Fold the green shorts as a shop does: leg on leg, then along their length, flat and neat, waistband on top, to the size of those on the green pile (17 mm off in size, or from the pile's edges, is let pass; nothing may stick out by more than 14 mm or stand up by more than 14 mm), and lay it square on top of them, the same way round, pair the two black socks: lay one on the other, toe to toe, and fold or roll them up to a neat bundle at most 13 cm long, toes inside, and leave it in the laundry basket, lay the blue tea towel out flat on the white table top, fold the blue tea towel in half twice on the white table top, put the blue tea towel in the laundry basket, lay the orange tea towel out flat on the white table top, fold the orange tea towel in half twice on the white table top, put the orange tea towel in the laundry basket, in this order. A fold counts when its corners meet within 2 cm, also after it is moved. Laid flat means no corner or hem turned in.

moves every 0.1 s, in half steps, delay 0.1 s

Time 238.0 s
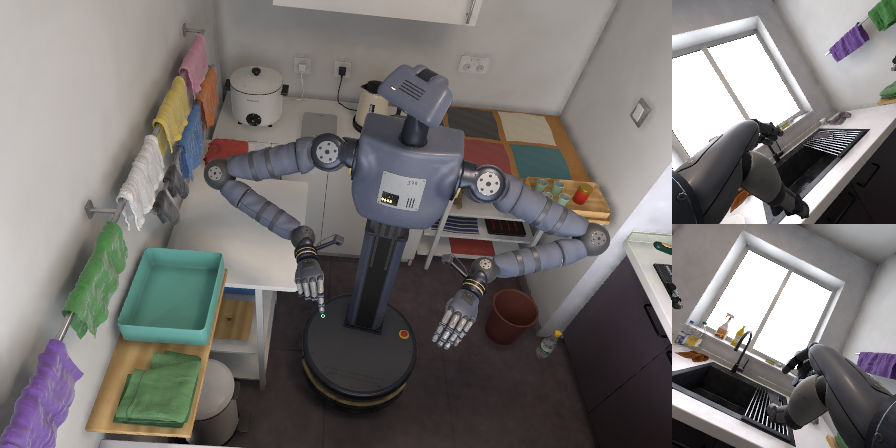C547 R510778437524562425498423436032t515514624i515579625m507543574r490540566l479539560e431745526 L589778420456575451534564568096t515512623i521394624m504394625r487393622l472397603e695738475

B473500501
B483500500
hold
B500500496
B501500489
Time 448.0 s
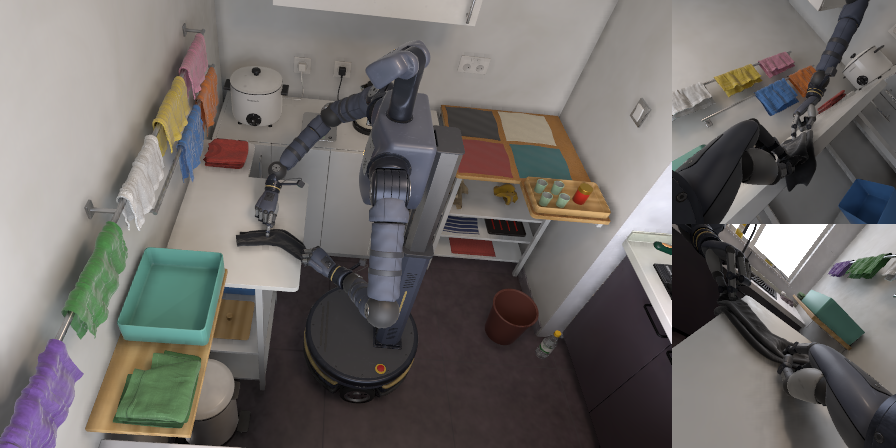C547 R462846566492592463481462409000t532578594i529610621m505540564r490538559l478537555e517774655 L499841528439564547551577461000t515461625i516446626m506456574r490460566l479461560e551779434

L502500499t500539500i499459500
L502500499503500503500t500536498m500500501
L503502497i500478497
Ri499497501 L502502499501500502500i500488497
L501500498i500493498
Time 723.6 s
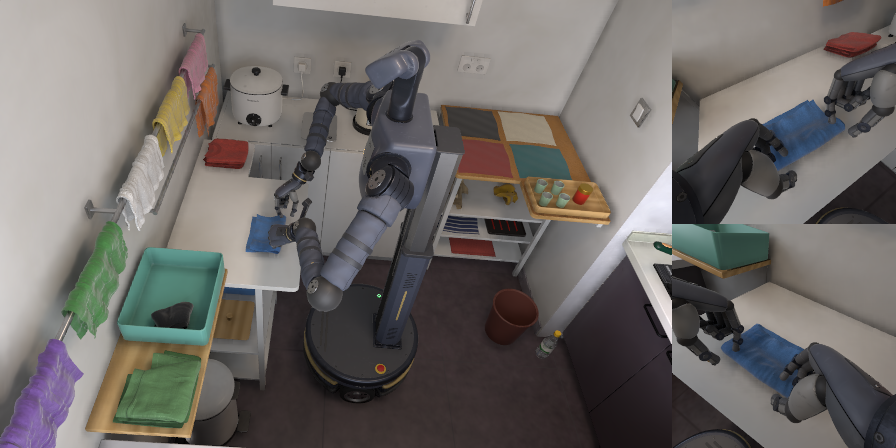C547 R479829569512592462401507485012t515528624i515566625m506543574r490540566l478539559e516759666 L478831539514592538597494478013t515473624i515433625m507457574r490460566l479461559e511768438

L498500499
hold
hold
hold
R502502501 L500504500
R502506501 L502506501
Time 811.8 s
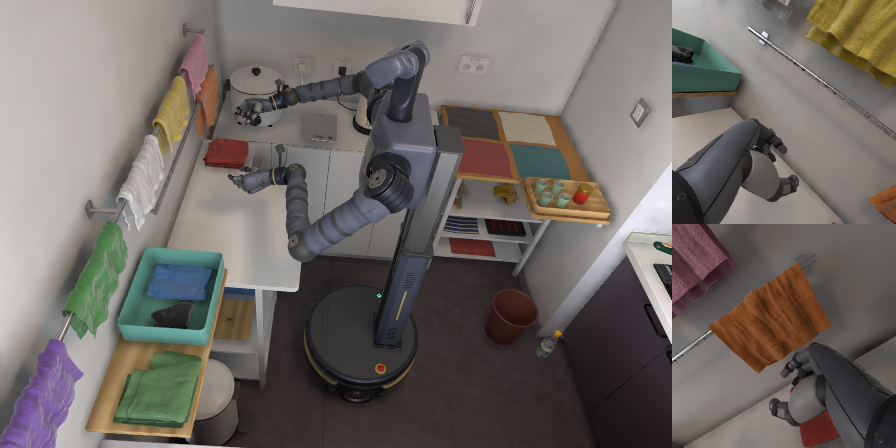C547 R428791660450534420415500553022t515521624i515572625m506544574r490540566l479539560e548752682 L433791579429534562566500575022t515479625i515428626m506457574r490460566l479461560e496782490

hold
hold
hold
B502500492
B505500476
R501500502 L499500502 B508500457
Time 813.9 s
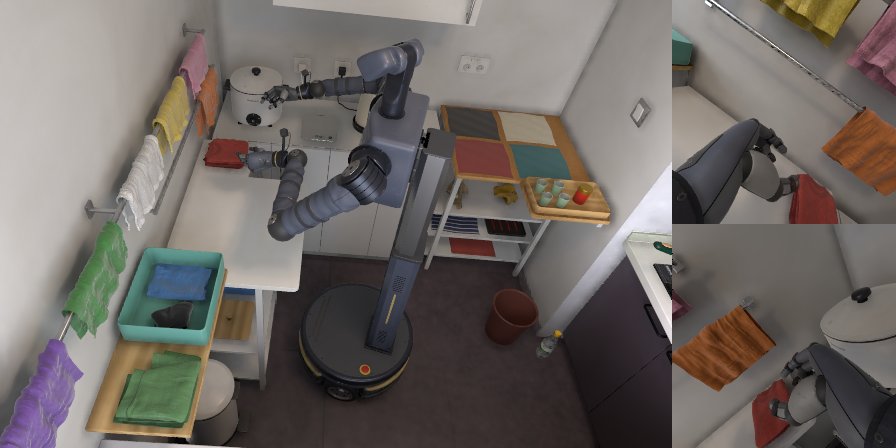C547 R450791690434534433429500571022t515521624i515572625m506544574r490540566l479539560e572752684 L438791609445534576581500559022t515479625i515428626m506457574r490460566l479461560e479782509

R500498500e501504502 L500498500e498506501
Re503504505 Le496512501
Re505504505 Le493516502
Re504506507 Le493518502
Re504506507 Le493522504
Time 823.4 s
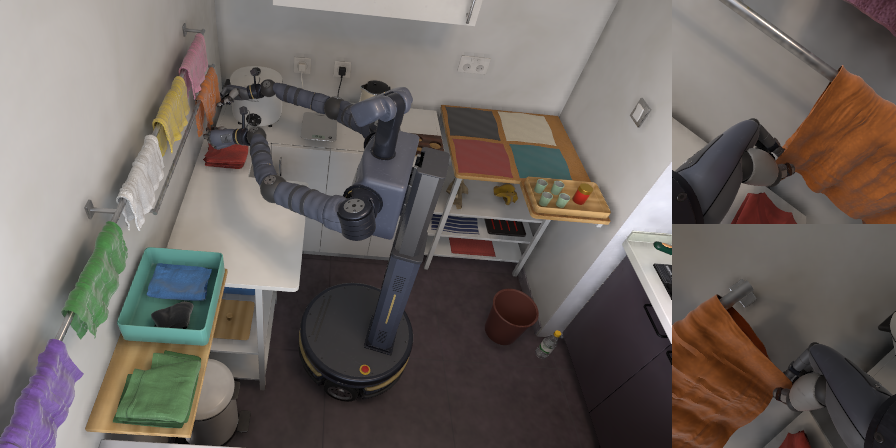C547 R399796693433534434430500571000t515538625i518552626m506544573r490540565l479539559e521780675 L398795645445534576581501558000t515462626i517449625m506457572r490460563l479461557e469778548

R502498499m500500497r500500497l501500497 L502498499501500498500t503471489i505523489m500500497l500500498
R508496500501500498500m500500497r500500497l500500498 L507496498501500496500m500500497r500500497l500500498
R515494500500500494500m500500497r500500497l500500498 L513496497500500494500m500500497l500500498
R519492499500498492500m500500497r500500497l500500498 L519494499500500492500m500500497r500499497l500499498
R523492500500498492500m500500497l500501498 L521494498501500490500m500500497l500499498
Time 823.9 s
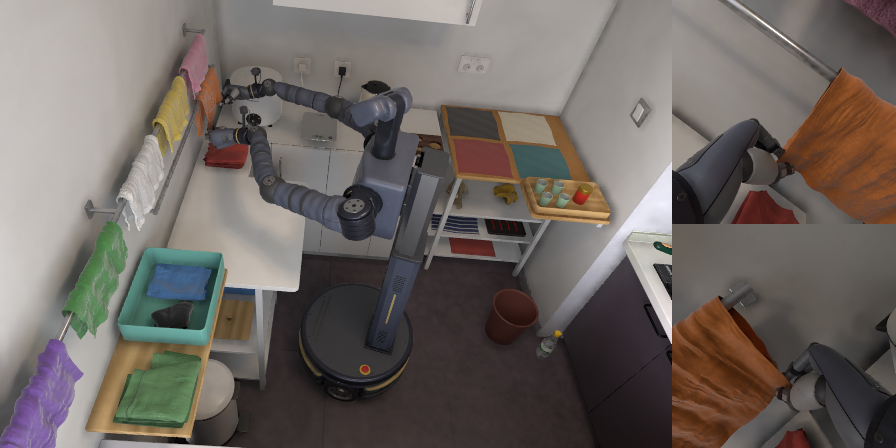C547 R400796693434535434430502571000t513540624i518552626m506544568r490540560l479539554e523779677 L399795644446536576581498559000t515461626i517449625m506456567r491460559l479460554e469778547

R523492498499500489500m500500497r500501498l500501498 L521494498501500490500m500500497l500499498
R523490498499500489500m501500497 L519494497499500489500m500499498r499499499e491486493
R523490498501500490500r500501498l500501499 L521492498499500489500l500499499e491482495
R523492498501498490500m500501498r499501499l500501499 L521492498500500492500m500499499r499499499e492486498
R521492498500498492500 L521494498500500492500r500499499e493488494
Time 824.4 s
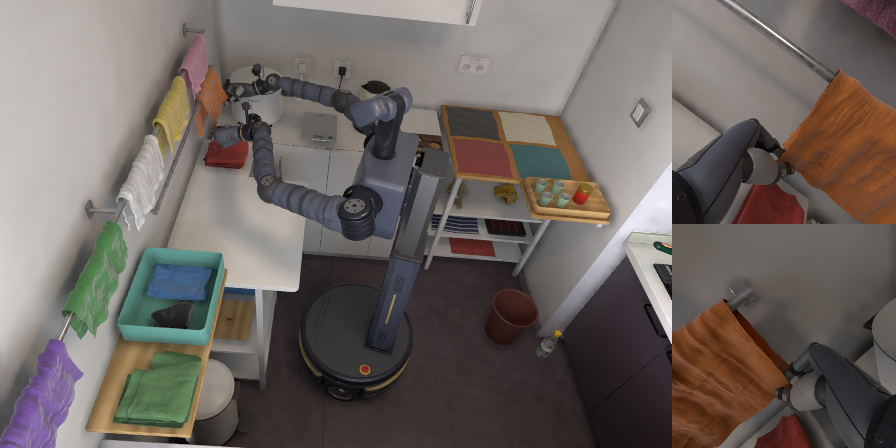C547 R406794693437541434430508571000t513540624i518552626m507544564r490541557l478541552e530774681 L405793644449540576581491559000t515461626i517449625m506456563r490459557l478459551e467776545

R519496499500500494500r500501499 L515494498500500492500r500498499e495488496
R513496499500500494500r500502499 L511496497500500494500
R506496500 L507498498499500496500
hold
hold
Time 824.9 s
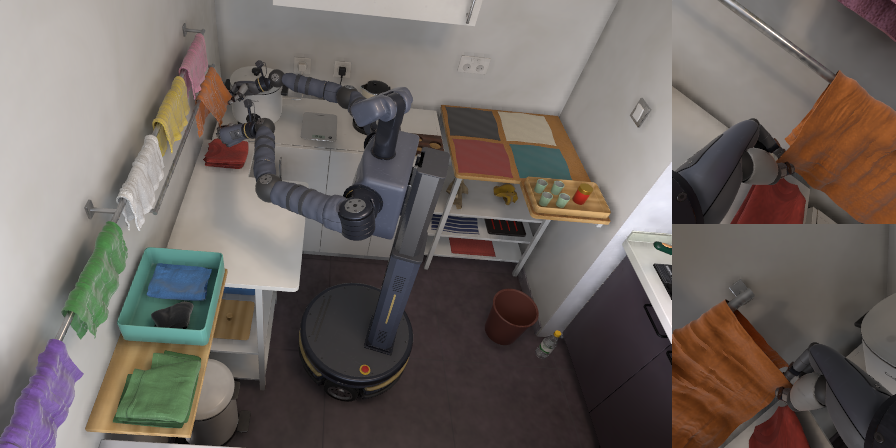C547 R411792693440545433430512571000t513540624i518552626m506545563r490543556l478542551e533771684 L409792644452543576580486559000t515461626i517449625m506455563r490457556l478458551e466775544

hold
L500500500
hold
hold
hold
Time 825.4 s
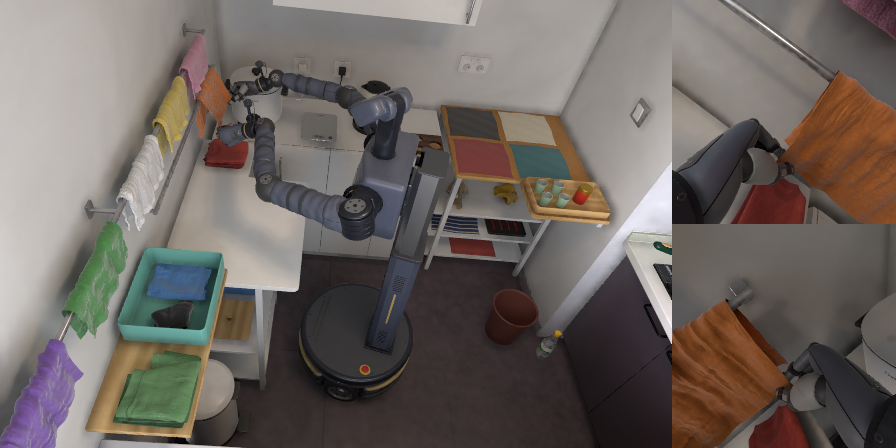C547 R411793693441545433430512570000t513540624i518552626m506545563r490543556l478542551e533771684 L409792644452544576580486559000t515461626i517449625m506455563r490457556l478458551e466775544

hold
hold
hold
hold
hold
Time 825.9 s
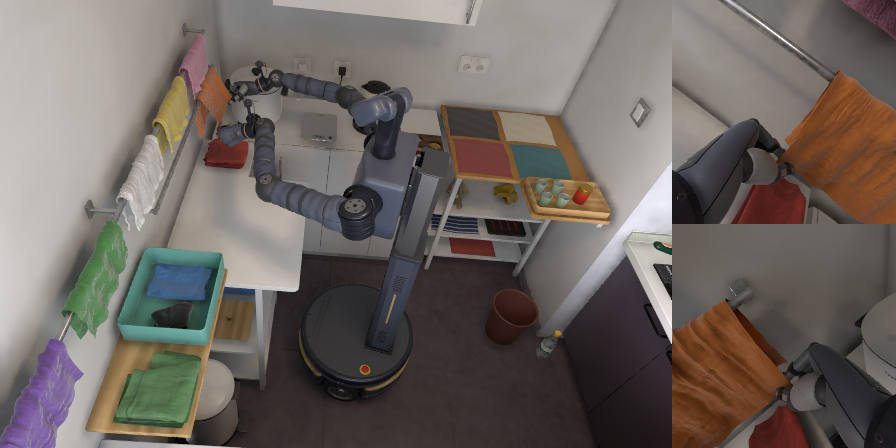C547 R411793693441545433430512570000t513540624i518552626m506545563r490543556l478542551e533771684 L409793644452544576580486559000t515461626i517449625m506455563r490457556l478458551e466775544

hold
hold
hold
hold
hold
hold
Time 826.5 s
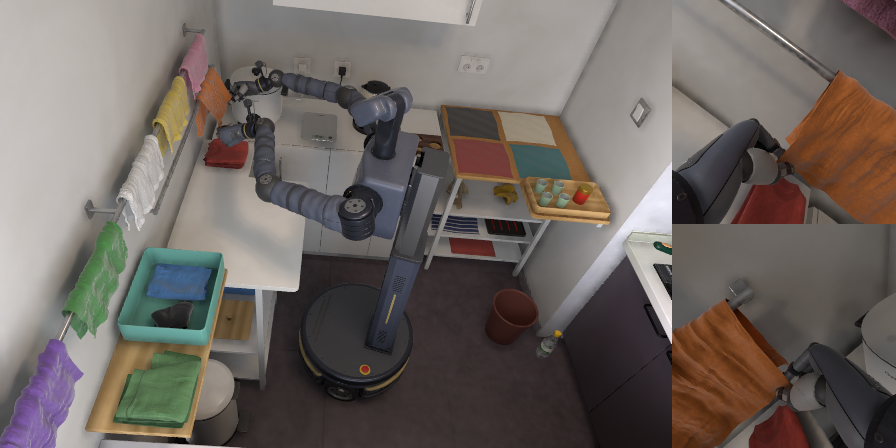C547 R411793693441545433430512570000t513540624i518552626m506545563r490543556l478542551e533771684 L409793644452544576580486559000t515461626i517449625m506455563r490457556l478458551e466775544

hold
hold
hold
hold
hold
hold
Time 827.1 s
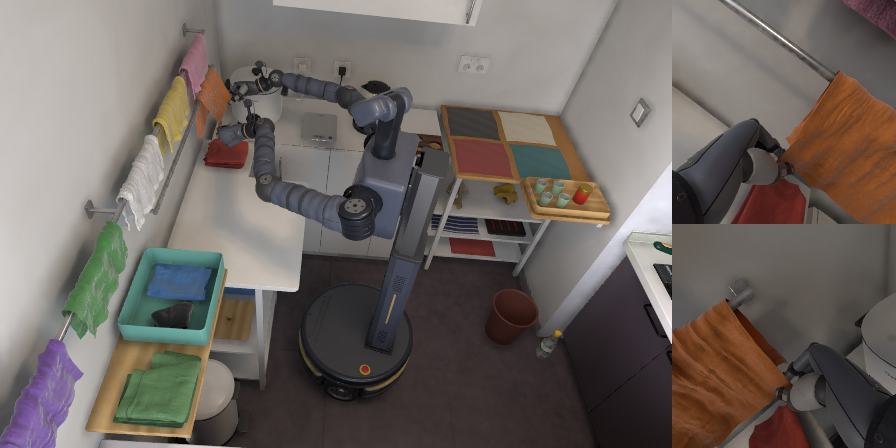C547 R411793693441545433430512570000t513540624i518552626m506545563r490543556l478542551e533771684 L409793644452544576580486559000t515461626i517449625m506455563r490457556l478458551e466775544

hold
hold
R509496498499500496500 L507496498501500496500
R518492497498500491500 L516492496500500492500e494488498
R526486495499500487500 L526488495499500487500e491474495
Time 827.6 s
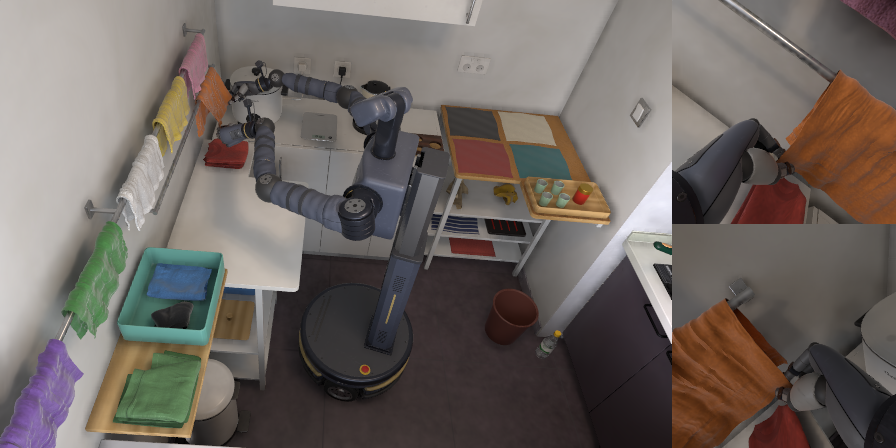C547 R411793693441545433430513570000t513540624i518552626m506545563r490543556l478542551e534771684 L409793644452544576580486559000t515461626i517449625m506455563r490457556l478458551e466775544

R535484493500500484500 L533484493498500483500e491474495
R538482492499500481500 L538484492499500481500e491476493
R535484493499500481500 L536484491498500483500e491472493
R528488495498500483500 L527488493498500485500e493472494
R520492495499500487500 L518492495499500489500e495474496
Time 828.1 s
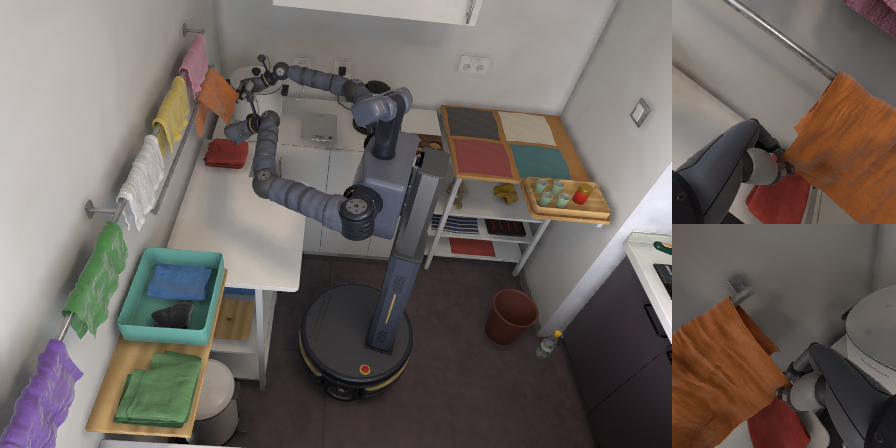C547 R419789691447552433433523571000t513540624i518552626m506545563r490543556l478542551e540765687 L417789642458550576577475559000t514461626i517449625m506455563r490457556l478458551e463768542

R511496499 L511496499500500494500e498486499
hold
hold
hold
hold
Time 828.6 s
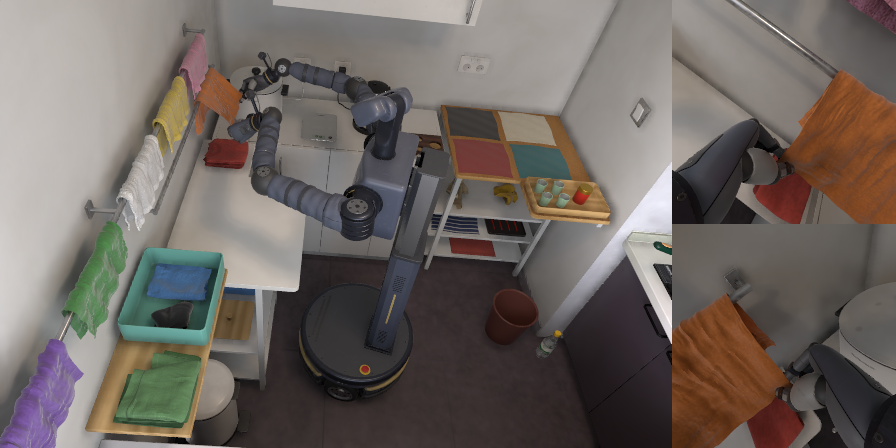C547 R423788691451556433435528571000t513540624i518552626m506545563r490543556l478542551e541763687 L421788641461553575575471559000t514461626i517449625m506455563r490457556l478458551e463765542

L501500498
R501498498
hold
R501498498
R501500498
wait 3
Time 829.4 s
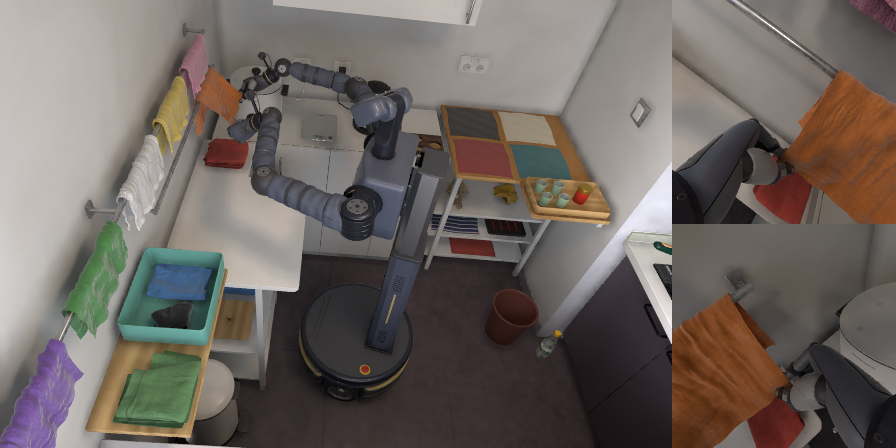C547 R423788690451556433435528571000t513540624i518552626m506545563r490543556l478542551e541763687 L421788641461553575575471559000t514461626i517449625m506455563r490457556l478458551e463765542

R500496500e502488501 L500496500
R500486500e500480500 L500488500e500488500
R500472500e498472499 L501474498e500474500
R501462498e498464499 L501460498e500462500
R501452498e498454499 L501450498e500454500
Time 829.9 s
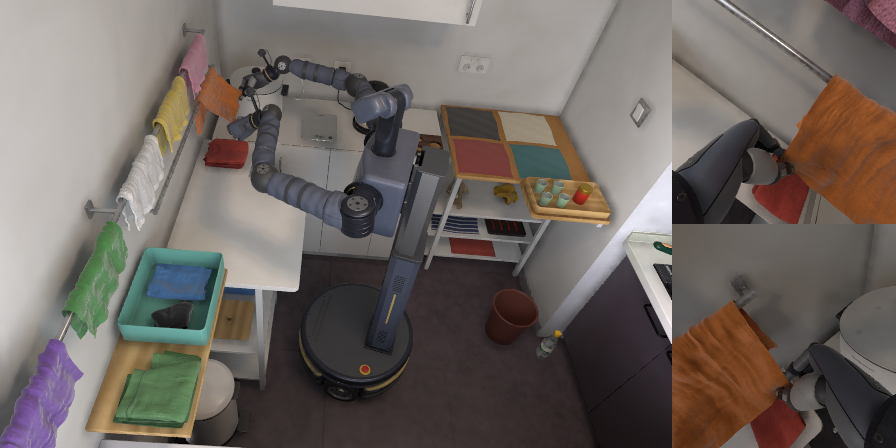C547 R423784691451556433435528571000t513540624i518552626m506545563r490543556l478542551e541759687 L421784641461553575575471559000t514461626i517449625m506455563r490457556l478458551e463762542

R501442498e498450499 L500444500e500450500
R501444498e498450499 L500446500e500450500
R500450500e500452500 L500450500e500452500
R500460500e500458500 L501458498e500458500
R500458500e500458500 L501458498e500458500
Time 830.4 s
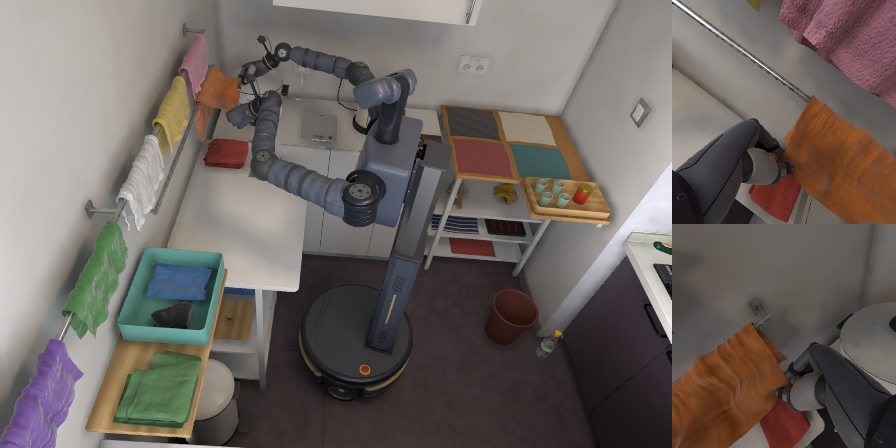C547 R423770690451556433435528571000t513540624i518552626m506545563r490543556l478542551e541747687 L421770641461553575575470559000t514461626i517449625m506455563r490457556l478458551e463749542

R501454498e500456500 L500454500e500454500
R501454498e500456500 L500456500e500456500
R501458498e500458500 L501458498e500458500
R500458500e500456500 L501456498e500458500
R500454500e500454500 L500454500e500454500
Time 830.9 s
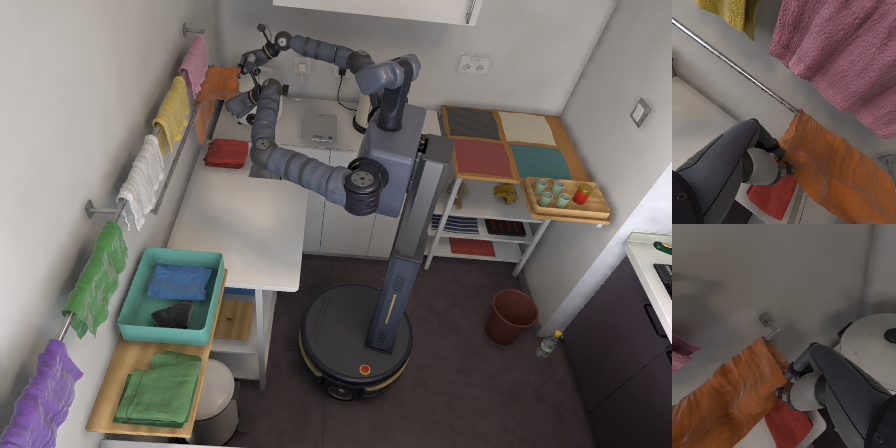C547 R423758690451556433435528571000t513540624i518552626m506545563r490543556l478542551e541735687 L421759641461553575575471559000t514461626i517449625m506455563r490457556l478458551e463738542

R500458500e500458500 L500460500e500458500
R500468500e500464500 L500468500e500464500
R500482500e500474500 L500482500e501476498
hold
hold
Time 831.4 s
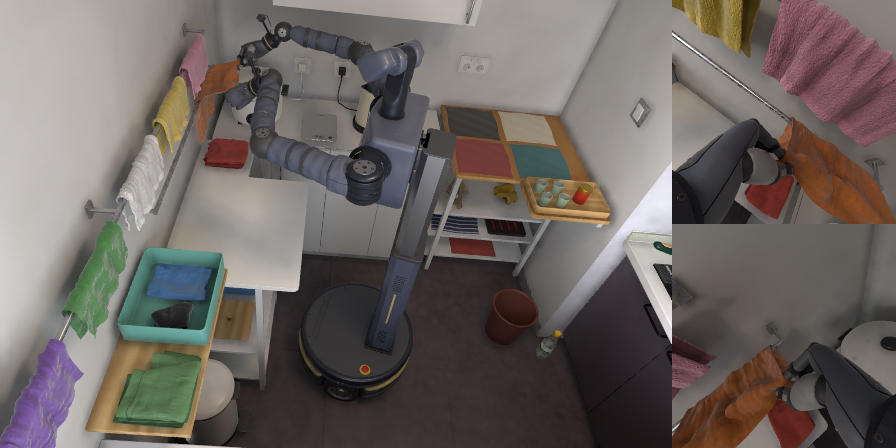C547 R423750690451556433435528571000t513540624i518552626m506545563r490543556l478542551e541725687 L421750641461553575575471559000t514461626i517449625m506455563r490457556l478458551e463728542

L501500498
hold
hold
hold
R511498499499500498500 L509496498499500498500
R519496497500500494500 L518496497500502494500
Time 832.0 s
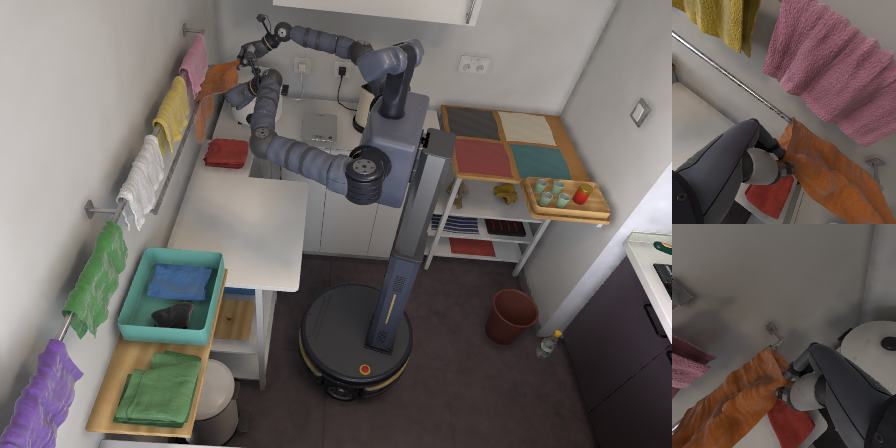C547 R423750690451556433435528571000t513540624i518552626m506545563r490543556l478542551e541725687 L421751641461553575575471559000t514461626i517449625m506455563r490457556l478458551e463727542

R531494494501502490500 L526494495499502489500e495482495
R538492492499502487500 L533492493499502487500e494474492
R542490489497502487500 L538488490497502487500e495474495
R545490487498502485500 L539490488497502487500e494476492
R545492487498502485500e516492502 L535490487498502485500e494474490
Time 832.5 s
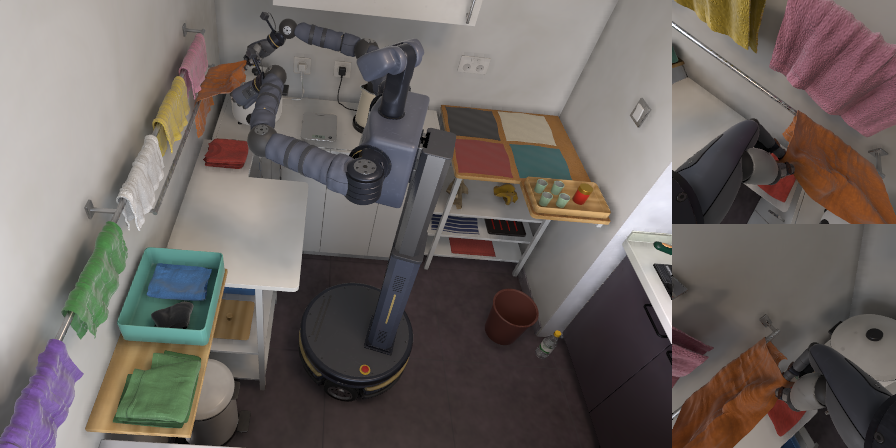C547 R431749689455559433439534571000t512540624i518552626m506545563r490543556l478542551e547722689 L428749640468558575573464559000t514461626i517449625m506455563r490457556l478458551e462723540

R543492487498502485500e526488505 L533492486496502484500e497480489
R541492486499502487500 L533492486497502487500e495476488
R542492485499504489500 L533492484497504489500e494472484
R542492483498506491500 L532490482496504491500e494476484
R543492481498506491500 L530492481498504491500
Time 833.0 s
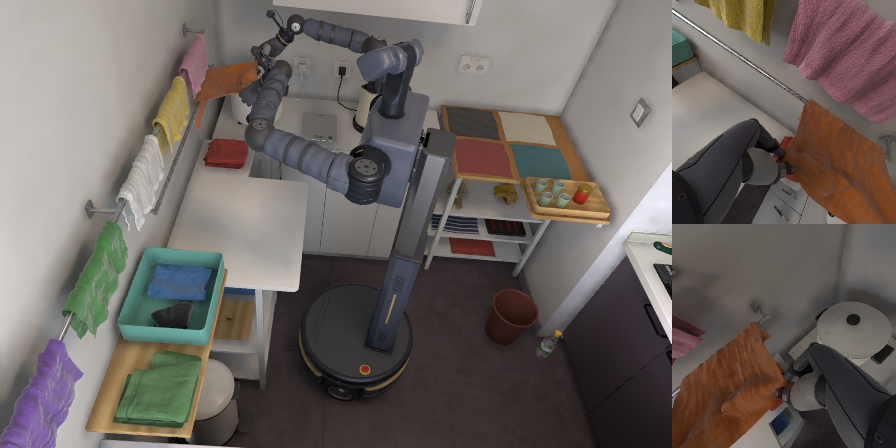C547 R442747686461564434445542573000t512541624i518551626m506545563r490543556l478542551e555720690 L438747636476562574569457558000t514461626i517449625m506455563r490457556l478458551e460717537

R541490478498506491500 L530492481498506491500
R539492478500506492500 L527494478498506491500e492486483
R538492475500506492500 L525492476498506493500e493474481
R538492473498506493500 L525492476498506493500e493476479
R538492473498506493500 L525492476498504493500e493488479
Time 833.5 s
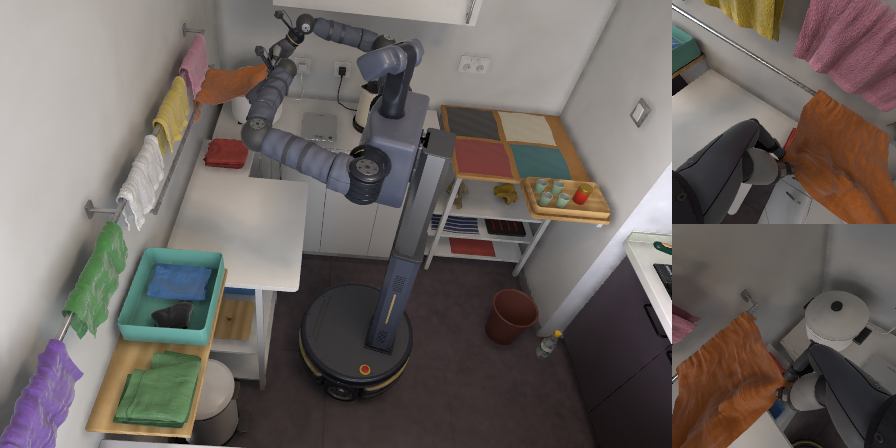C547 R453746680461566436453546575000t512540624i518551626m506545563r490543556l478542551e564719691 L446745631485565574569453556000t514461626i517449625m506455563r490457556l478458551e458713532

R534492474498504493500 L523492477498504493500e494506486
R527492478500504494500 L516492480497504495500e494512490
R519496484 L510498486497504495500
R508498492 L504498493
hold
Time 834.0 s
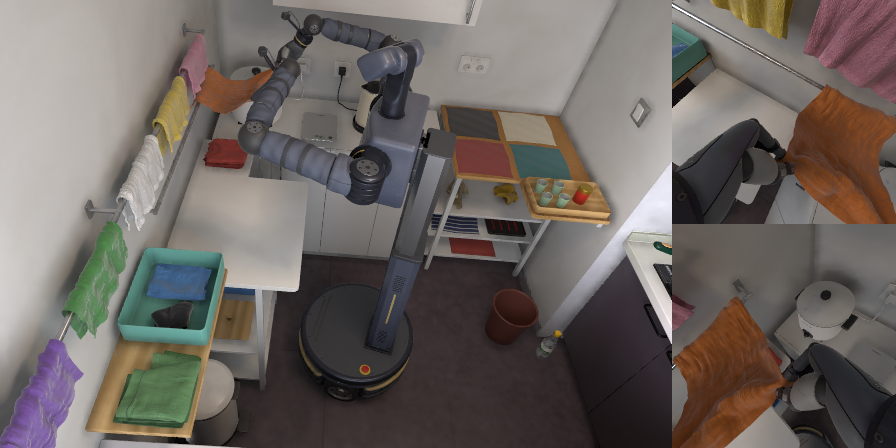C547 R462744674462568437459549577000t512541624i518551626m506545563r490543556l478542551e569719691 L451744626491568573568451554000t514461626i517449625m506455563r490457556l478458551e457713528

hold
L500500500
hold
hold
hold
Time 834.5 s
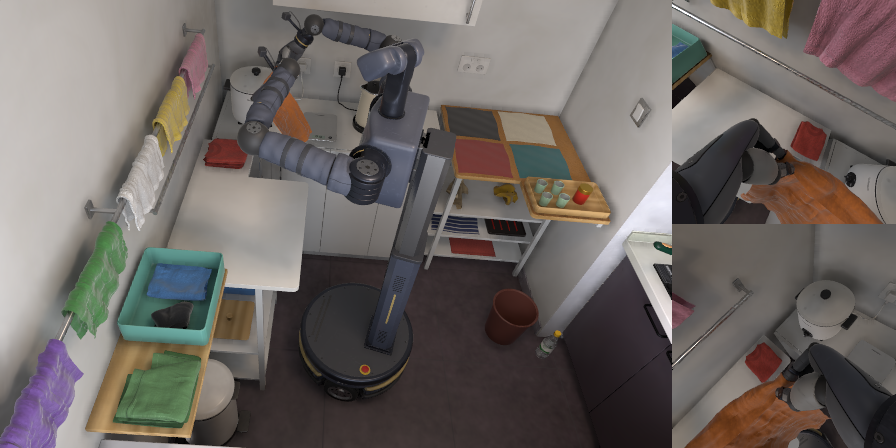C547 R462744674462568437459549577000t512541624i518551626m506545563r490543556l478542551e569719691 L451744625491568573568450554000t514461626i517449625m506455563r490457556l478458551e456713528

hold
hold
hold
hold
hold
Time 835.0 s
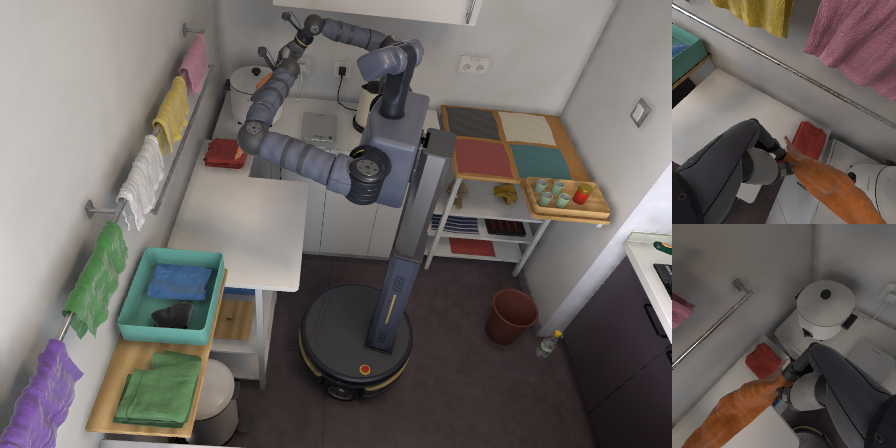C547 R462744674462568437459549577000t512541624i518551626m506545563r490543556l478542551e569719691 L451744625491568573568450554000t514461626i517449625m506455563r490457556l478458551e456713528

hold
hold
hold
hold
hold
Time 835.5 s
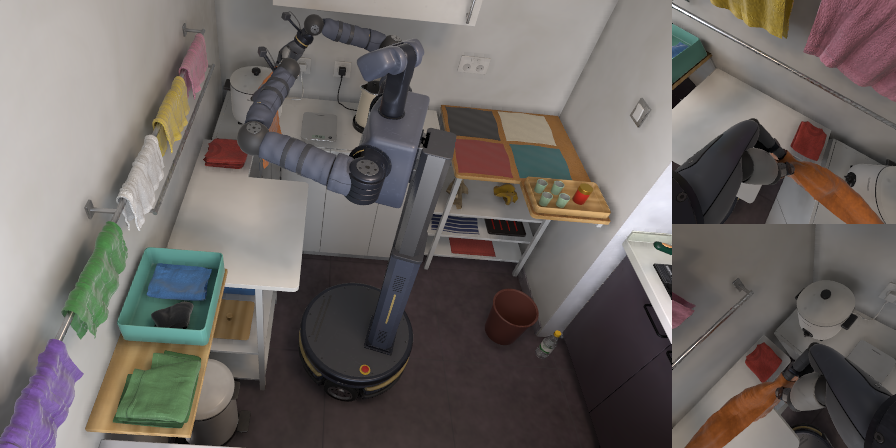C547 R462744674462568437459549577000t512541624i518551626m506545563r490543556l478542551e569719691 L451744625491568573568450554000t514461626i517449625m506455563r490457556l478458551e456713528

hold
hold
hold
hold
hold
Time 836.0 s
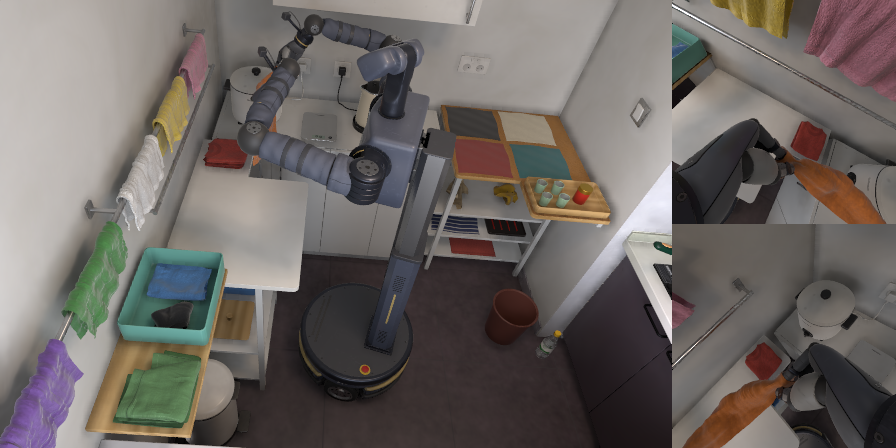C547 R462744674462568437459549577000t512541624i518551626m506545563r490543556l478542551e569719691 L451744625491568573568450554000t514461626i517449625m506455563r490457556l478458551e456713528

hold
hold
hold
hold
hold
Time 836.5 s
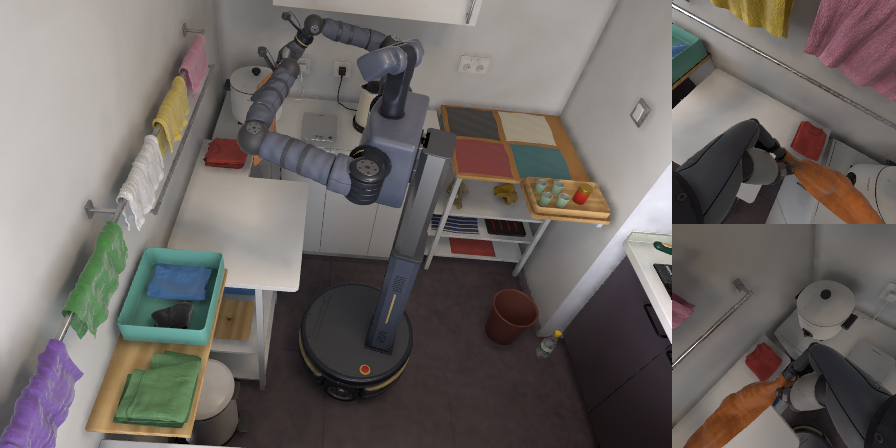C547 R462744674462568437459549577000t512541624i518551626m506545563r490543556l478542551e569719691 L451744625491568573568450554000t514461626i517449625m506455563r490457556l478458551e456713528

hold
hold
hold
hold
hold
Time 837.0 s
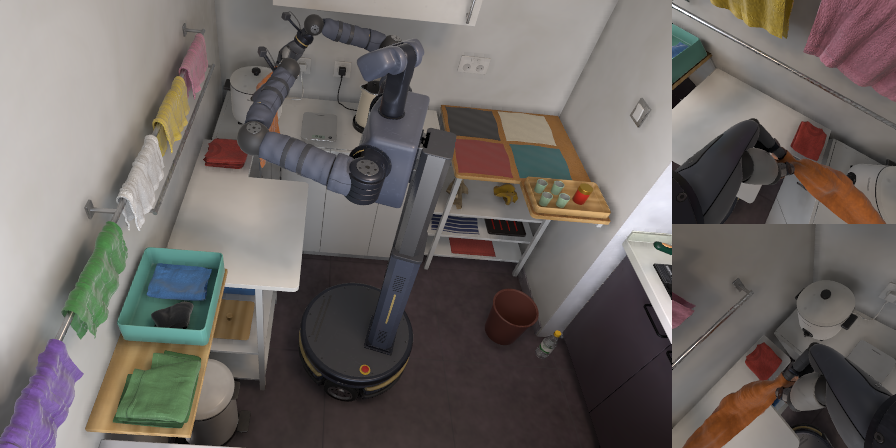C547 R462744674462568437459549577000t512541624i518551626m506545563r490543556l478542551e569719691 L451744625491568573568450554000t514461626i517449625m506455563r490457556l478458551e456713528

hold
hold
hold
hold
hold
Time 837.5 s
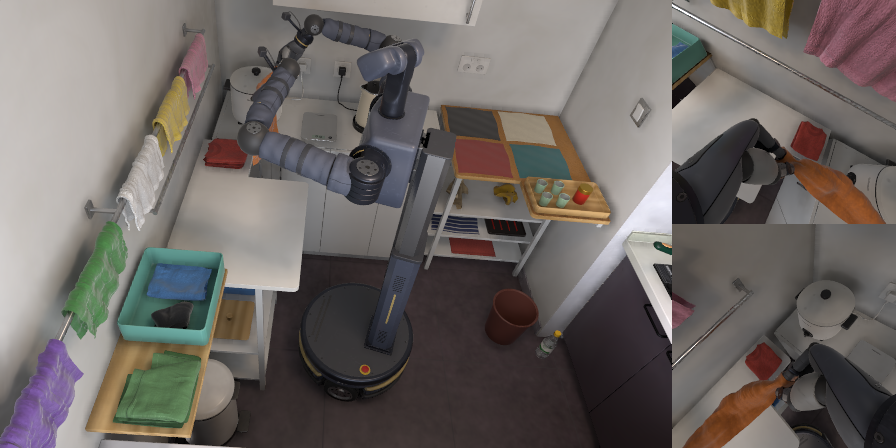C547 R462744674462568437459549577000t512541624i518551626m506545563r490543556l478542551e569719691 L451744625491568573568450554000t514461626i517449625m506455563r490457556l478458551e456713528

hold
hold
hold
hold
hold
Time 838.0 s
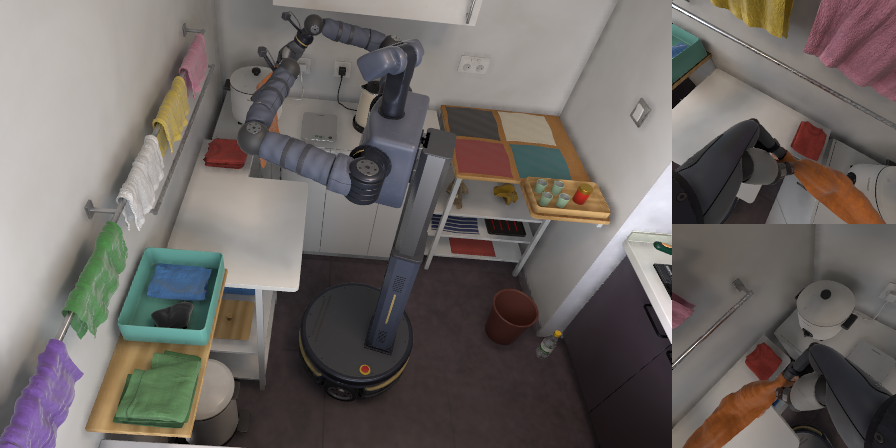C547 R462744674462568437459549577000t512541624i518551626m506545563r490543556l478542551e569719691 L451744625491568573568450554000t514461626i517449625m506455563r490457556l478458551e456713528

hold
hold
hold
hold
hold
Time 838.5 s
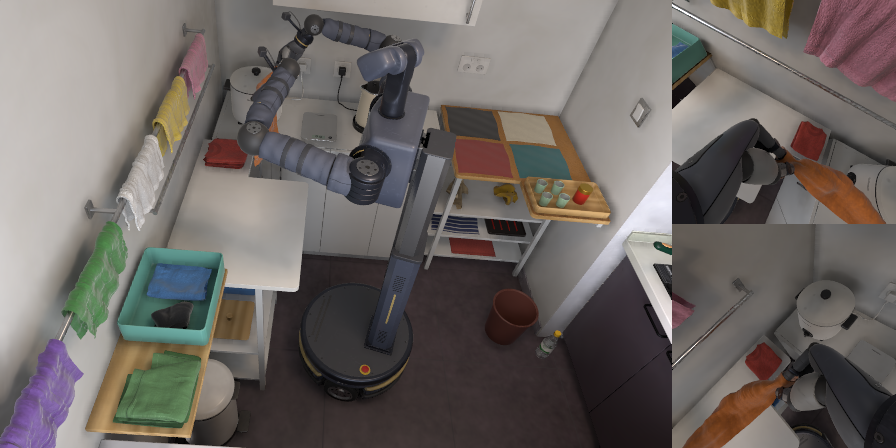C547 R462744674462568437459549577000t512541624i518551626m506545563r490543556l478542551e569719691 L451744625491568573568450554000t514461626i517449625m506455563r490457556l478458551e456713528

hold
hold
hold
B500500502
B498500512
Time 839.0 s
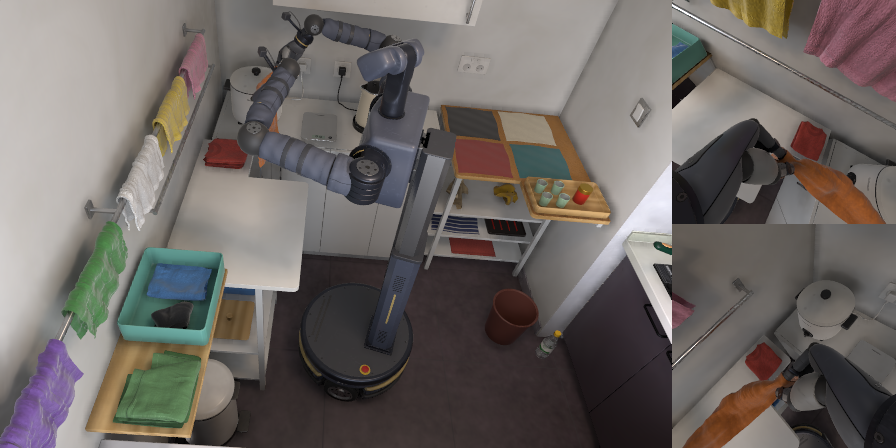C547 R462744674462568437459549577000t512541624i518551626m506545563r490543556l478542551e569719691 L451744625491568573568450554000t514461626i517449625m506455563r490457556l478458551e456713528

B495500530
R499498496 B492500548
R498498491501500498500 L498498491 B490499559
B490499559
R499498496500500500500 B491500549
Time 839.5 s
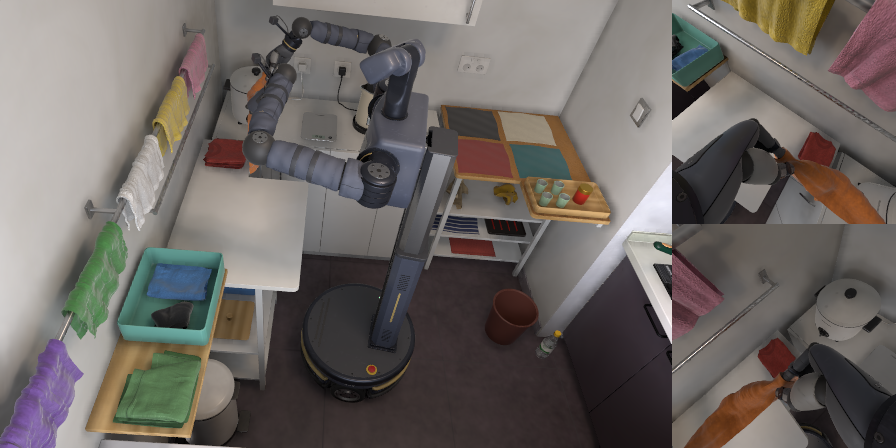C547 R450744660470568432450550571000t512541624i518551626m506545563r490543556l478542551e555719689 L446744610483568571561451562000t514461626i517449625m506455563r490457556l478458551e463713514

B494500532
R504500509 L504500507
L503500511t507474490
hold
R500500500
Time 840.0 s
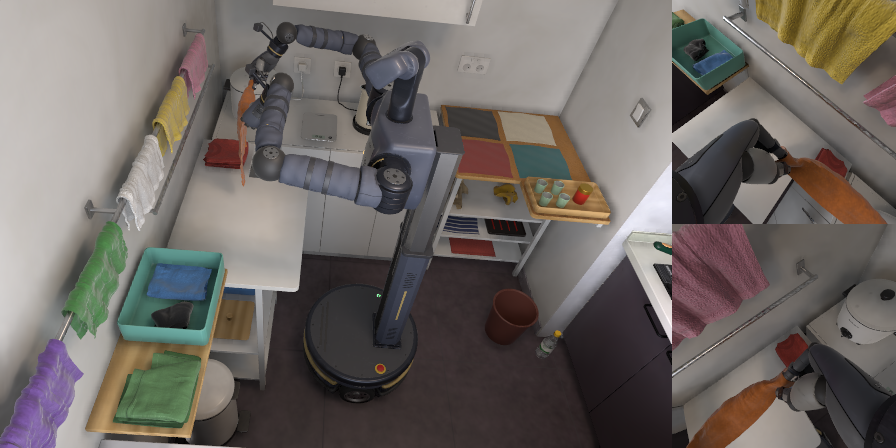C547 R442744646478568430443550566000t512541624i518551626m506545563r490543556l478542551e543719687 L443744597475568569554450568000t509458625i517451625m506455563r490457556l478458551e469713503

hold
hold
hold
hold
hold
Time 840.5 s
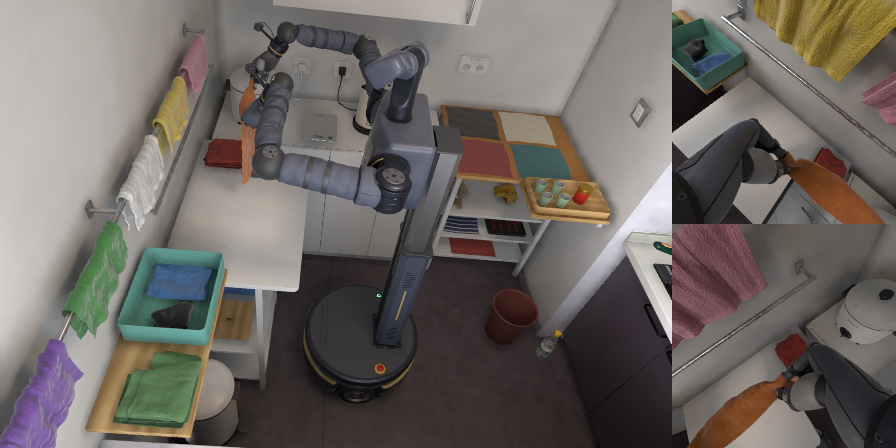C547 R442744647477568430443550566000t512541624i518551626m506545563r490543556l478542551e543719687 L443744597475568569554450568000t508458624i517451625m506455563r490457556l478458551e469713504

hold
hold
hold
R501500496 L501500496
R501500490 L501500490
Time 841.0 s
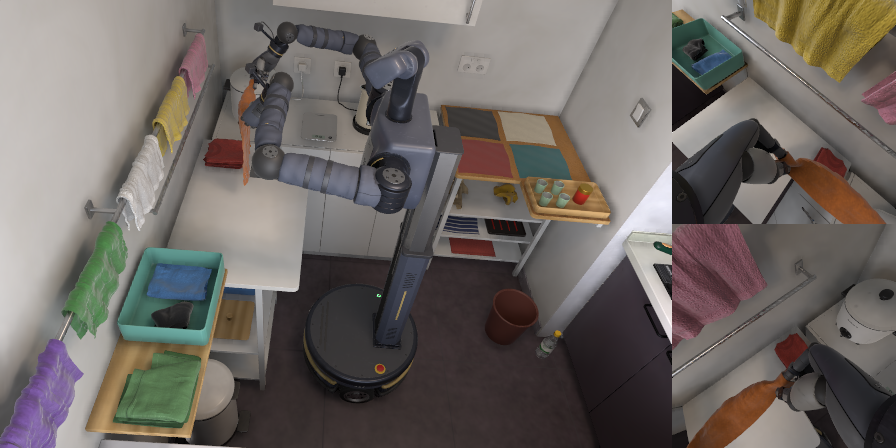C547 R442744647477568430443550566000t512541624i518551626m506545563r490543556l478542551e543719687 L443744597475568569554450568000t508458624i517451625m506455563r490457556l478458551e469713504

R502502478 L500502477
R504502462501502498500 L500504463501502498500
R506504450 L501504451
R506504441501502496500 L499504442501502496500
R506506440499504496500 L500506440499502496500
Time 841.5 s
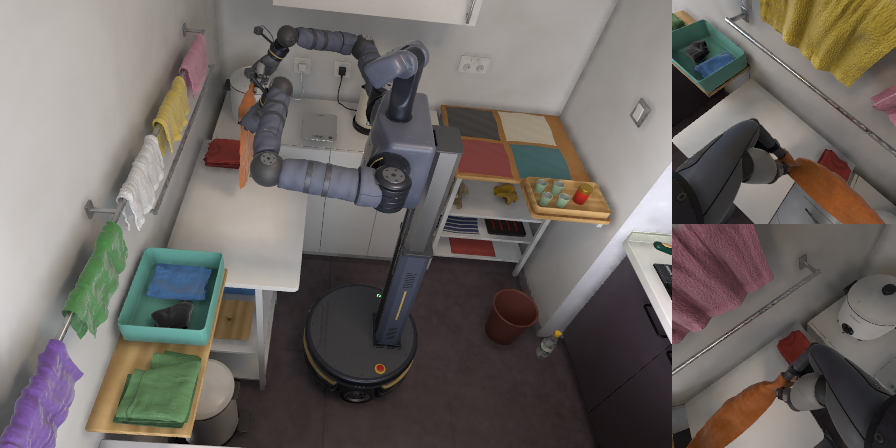C547 R443745640477568430444550566000t512541624i518551626m506545563r490543556l478542551e541719687 L443745590476568570555450567000t508458624i517451625m506455563r490457556l478458551e469715496

R506508441 L502508440499504498500e502504440
R505508443499502498500 L501508442499504498500e504504439
R505508443499502498500 L501508442e506508440
R506508441501502496500 L501508442501502496500e509512438
R506508441501502496500 L499508442e512510443
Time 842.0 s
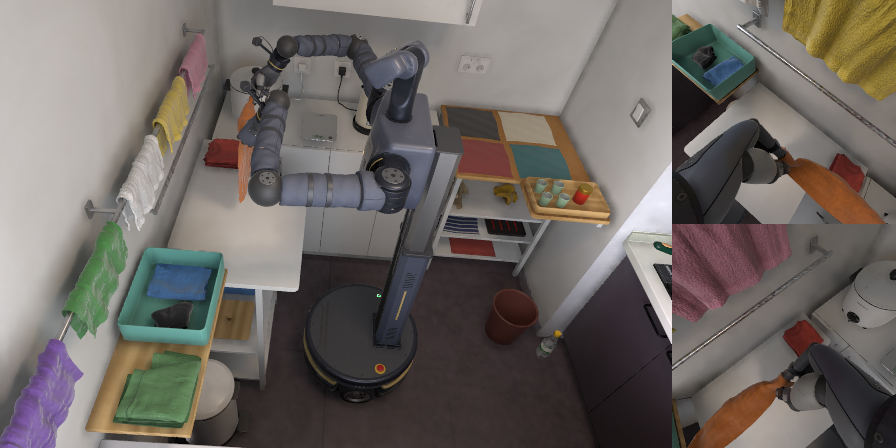C547 R445747624477568430448552568000t512541624i518551626m506545563r490543556l478542551e535718685 L443747574480569570555449566000t508458624i517451625m506455563r490457556l478458551e469717480

R504508441501502498500e466494489 L499510442499502498500e513510439
R503508443 L501510442499502498500e515508444
R503508445 L503508443
R505514443 L503512443
R503510443 L503510443
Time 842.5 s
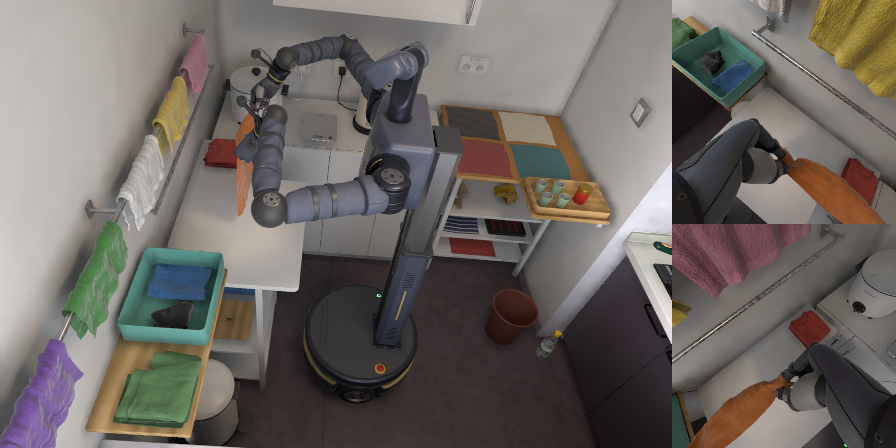C547 R446749609477569431449552569000t512541624i518551626m506545563r490543556l478542551e525717682 L444749559482569571555447565000t508458624i517451625m506455563r490457556l478458551e473720464

R501512442 L503514443
R503514443e458496478 L501514442
R503514445e459494476 L503512445
R504512449e463492477 L504512449
R503510459e470496481 L503510459
